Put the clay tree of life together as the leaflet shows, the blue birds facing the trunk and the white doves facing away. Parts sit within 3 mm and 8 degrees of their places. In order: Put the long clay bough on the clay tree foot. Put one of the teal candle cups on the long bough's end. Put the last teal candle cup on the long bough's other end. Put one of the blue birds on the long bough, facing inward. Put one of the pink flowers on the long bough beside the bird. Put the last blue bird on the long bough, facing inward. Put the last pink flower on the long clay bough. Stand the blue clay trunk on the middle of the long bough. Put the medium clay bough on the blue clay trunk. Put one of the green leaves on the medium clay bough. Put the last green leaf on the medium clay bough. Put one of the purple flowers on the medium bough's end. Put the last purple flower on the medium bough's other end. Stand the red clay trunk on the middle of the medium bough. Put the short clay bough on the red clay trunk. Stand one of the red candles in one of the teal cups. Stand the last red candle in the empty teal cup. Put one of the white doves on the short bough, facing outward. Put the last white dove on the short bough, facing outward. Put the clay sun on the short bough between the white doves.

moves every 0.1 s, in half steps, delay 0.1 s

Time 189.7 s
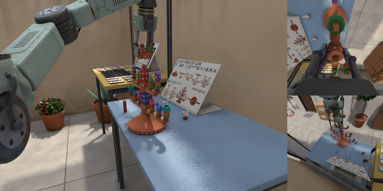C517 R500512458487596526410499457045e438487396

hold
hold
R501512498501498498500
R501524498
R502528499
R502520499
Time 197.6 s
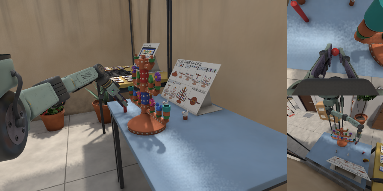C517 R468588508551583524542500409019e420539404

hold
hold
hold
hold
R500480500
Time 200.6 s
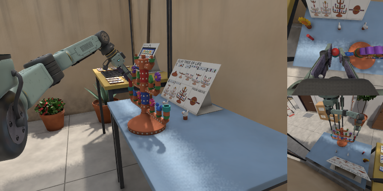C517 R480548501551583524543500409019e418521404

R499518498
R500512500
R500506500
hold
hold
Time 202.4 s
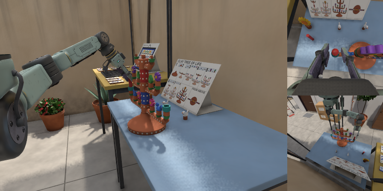C517 R480547500551582525542501409036e417520404

R460436483500522500500
R440474474500534500500
R432502468500540500500
R439514462500540500500
R450522450498538501500
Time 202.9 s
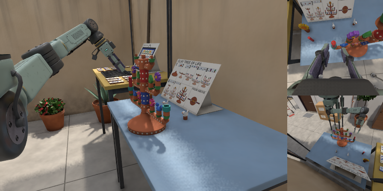C517 R470534496555582515525501403036e419512403

R463522438498540501500
R474522431498542501500
R483522428498542501500e457538489
R493520427498540501500
R497520426498540501500
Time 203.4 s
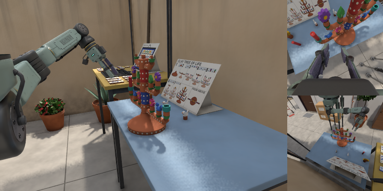C517 R459539481556582494489501401036e406519401

R499520425500540500500e463520488
R503520424500540500500e460502483
R505518424498540501500e463488482
R505518426498540499500e471482488
R507520423498542499500e473482485
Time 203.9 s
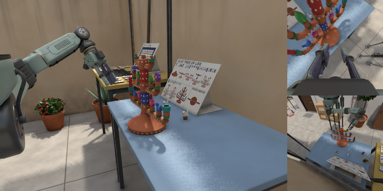C517 R459544460549583474452501412036e396522397

R506520421498538501500e469476480
R507518423498528501500e467478478
R506514436498516501500e470492482
R503510460498508501500e480498487
Re493502496
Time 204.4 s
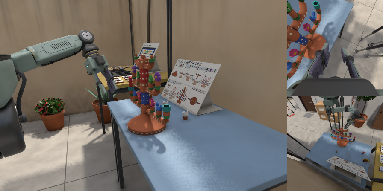C517 R461548441540583460429500429036e387518392

R501502498
hold
hold
hold
hold
B501502500
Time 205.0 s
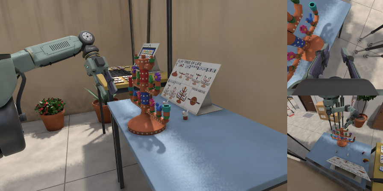C517 R461549439540582459428500430036e386518391

B501505500
B502508500
B503510500
B504513500
B504516500
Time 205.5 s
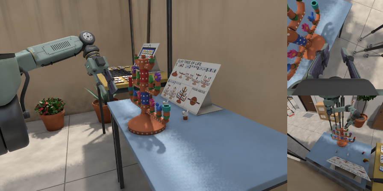C517 R461549442540582460428500430036e386518394

B505518500
B506520500
B507522500
B507525500
B507528500
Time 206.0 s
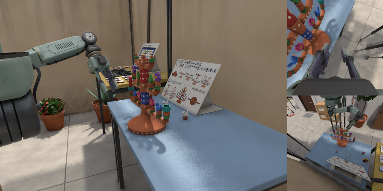C517 R460549452539582460428500430036e386518404

B508530500
B509531500
B510533500
B510535500
B510538500
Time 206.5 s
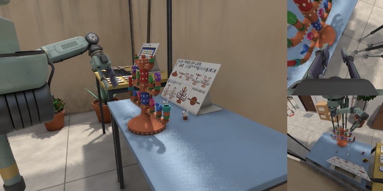C517 R459549468539582460428500430036e384518420

B511539500
B511541500
B512541500
B512542500
B512543500
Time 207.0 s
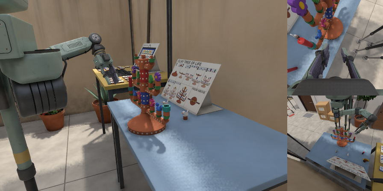C517 R457549492540582459428500430036e383518442

B512545500
B513545500
B513546500
B513547500
B513547500
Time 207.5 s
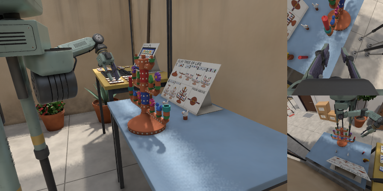C517 R456549517539582459428500430036e381518466

B514548500
B514547500
B513547500
B513548500
B513547500
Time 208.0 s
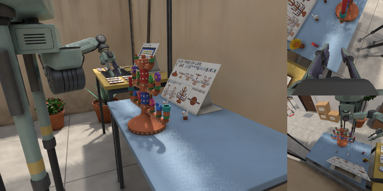C517 R454549543539582459428500430036e380518492

B513547500
B513546500
B513545500
B513544500
B512543500
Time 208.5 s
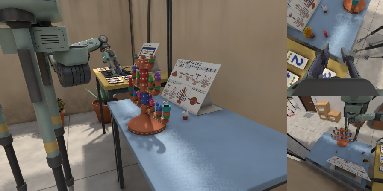C517 R452549568540582459428500430036e378518518

B511541500
B511540500
B511539500
B510537500
B510535500
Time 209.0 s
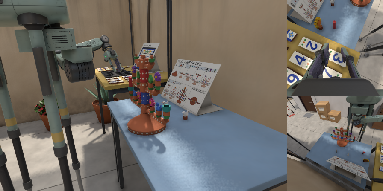C517 R451549590539582459428500430036e376518541

B510533500
B509532500
B508529500
B508528500
B507526500
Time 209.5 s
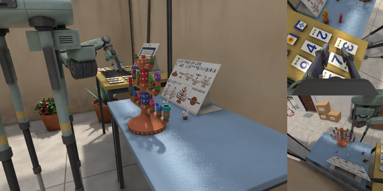C517 R449549608540582459428500430036e375518558

B506523500
B506521500
B505518500
B505516500
B504513500
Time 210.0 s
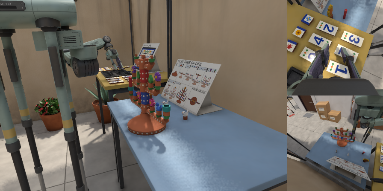C517 R449549619539582459428500430036e374518571

B503511500
B502508500
B501505500
B501502500
hold
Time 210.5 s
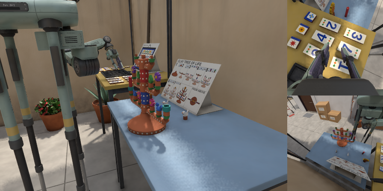C517 R448549624540582459428500430036e374518576

hold
hold
R501500496
R514504475500506500500
R526508455500514500500
R531510447500526500500
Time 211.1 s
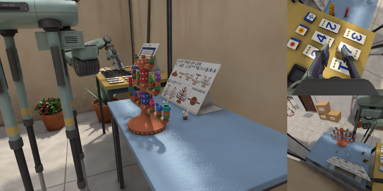C517 R449549622539582459427500431036e373519576

R527510450500534500500e515492508
R524510453500538500500e522476510
R521508458500538500500e526468511
R520506461498540501500e531468512
R520506463498538501500e530466510
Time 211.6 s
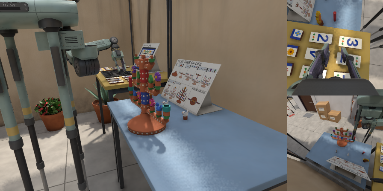C517 R456552609525583450410500456036e377515578

R520508461500538500500e529466508
R520506461500538500500e530480510
R520506463500538500500e531490512
R520506463500540500500e534476509
R520508463500540500500e536474508
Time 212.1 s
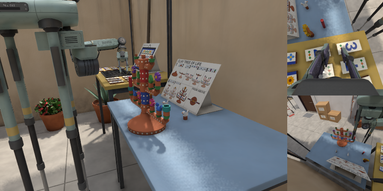C517 R462554599506582444401500489036e385509581

R520506461500538500500
R520508461500538500500
R520508463500540500500
R520508463500540500500e540480507
R520506463500538500500e541472505
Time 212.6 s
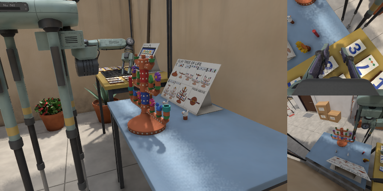C517 R466556590488583445402500522036e394506584

R520506463500538500500e542484507
R520506463500538500500
R520508463500538500500
R520506463500538500500
R522508462500538500500
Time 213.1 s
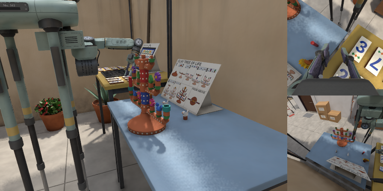C517 R472558579467583454418499557036e405502586

R522508462500540500500
R521508465500540500500e545494504
R521506465500538500500e546472495
R521508465500538500500e548474494
R521510465500538500500e546490499
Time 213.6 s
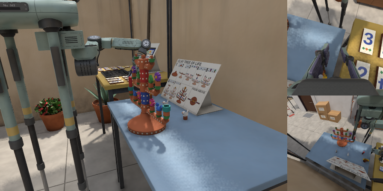C517 R478560569453582469444499583036e417500587

R521510465498538501500
R521510465498538501500
R520514463499538498500
R524520460499536498500
R527534457500532500500
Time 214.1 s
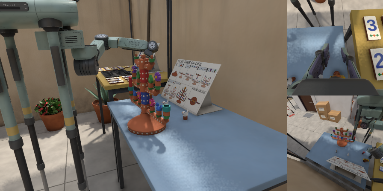C517 R484563560445582487476500597036e430500587

R527546457500526500500e558506491
R516548470500516500500e540490488
R505538490e519494494
R500522500e501502502
Re498500501
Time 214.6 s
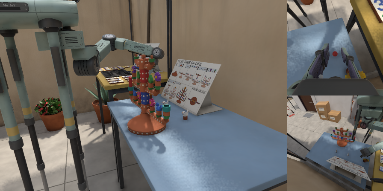C517 R489573552443582498496499600036e442501585

hold
hold
R500520500499500498500
R502542499499500496500
R500554500
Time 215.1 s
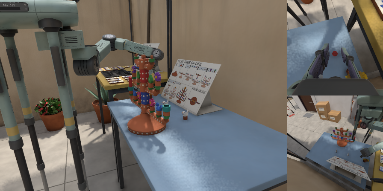C517 R489576552444583498495500600036e442502585

R500552500
R500542500
R502530499
R500514500
hold
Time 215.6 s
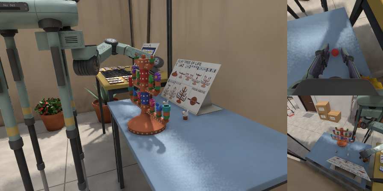C517 R489587551444583497495500600036e444508587

hold
R500500500500500500473
hold
hold
hold
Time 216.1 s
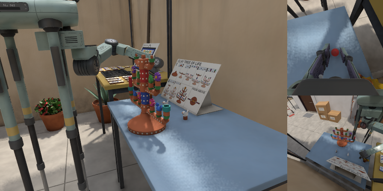C517 R489588551444583497495500600028e444509587

hold
hold
hold
hold
hold
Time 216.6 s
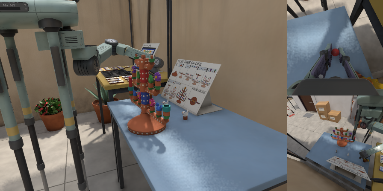C517 R489588551444583497495500600019e444509587

hold
R500478500
R501454498
R508426485500498500500
R516414468
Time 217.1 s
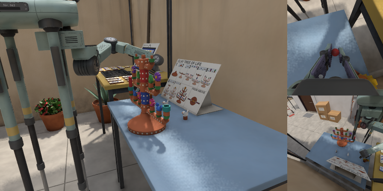C517 R489582551445583497495500600018e443506586

R526414447500496500500
R533428428499494502500
R540444415499492502500
R544456408500490500500
R545466404500490500500
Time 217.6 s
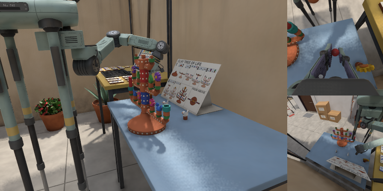C517 R496563536445583495491500600018e451496580

R546472399498490501500
R549476396498490501500
R546476401500490500500
R546474401499492498500
R548474399499490498500e571522457
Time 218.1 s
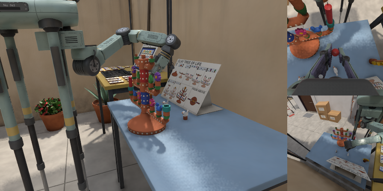C517 R509555508445583490482499598018e470493569

R548476399500490500500e571528452
R548476399498490501500
R546476401498490499500
R546474401499490498500
R548476401500490500500
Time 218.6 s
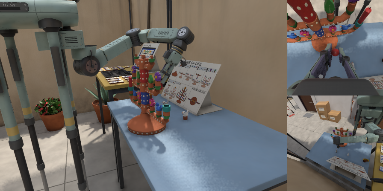C517 R522548481446583485474500596018e488495554

R548476399500492500500
R544474400499492498500
R539472397499490498500
R532472397499490498500
R520474396499490498500
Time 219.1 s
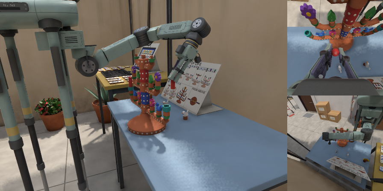C517 R533541454447583481466500594018e501495531

R502472393499490498500
R482472397499490498500
R459474402499492498500e506494455
R442480415498494499500e505500474
R439504428498496501500e506512486
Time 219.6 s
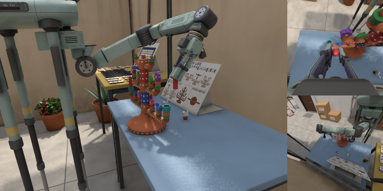C517 R529534427450583478459500591018e505494513

R447526440e513530488
R468540463e513534496
R488538489e508526506
R500524500500498500500
R501510502
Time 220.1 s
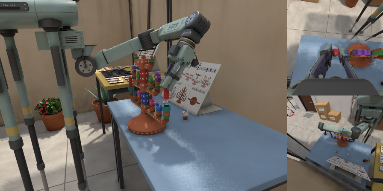C517 R520540417449583476458500591018e508499510

hold
R501500502
hold
hold
hold
R502500499
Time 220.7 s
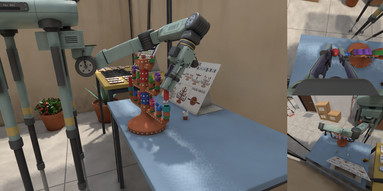C517 R520541417450583476457500590018e508500510

hold
hold
hold
R498512501
R498524501498502501500
R500528500
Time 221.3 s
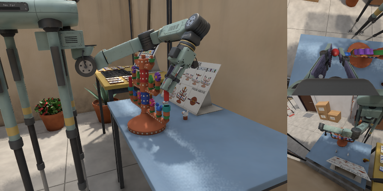C517 R520543417450583476457500590018e508500510

R502522499
R500518500
R500516500
R500516500
R500518500
